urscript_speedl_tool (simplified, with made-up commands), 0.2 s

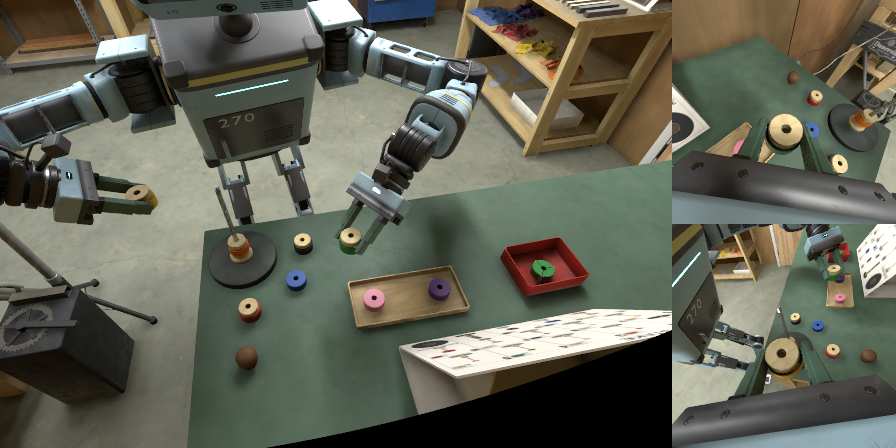R -351 434 453, 68 61 40, 51 0 -86, 44. L 10 548 442, -56 61 -56, -70 0 72, 44. Camera 709, -2 75 66, 100 3 0

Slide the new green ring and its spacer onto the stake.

right: speedl(in_tool([0.000, 0.000, 0.000, 0.00, 0.00, 0.00]), a=5)
right: rq_move(190)
left: speedl(in_tool([0.117, 0.120, -0.001, -0.11, 0.00, 0.09]), a=5)
left: rq_move(190)
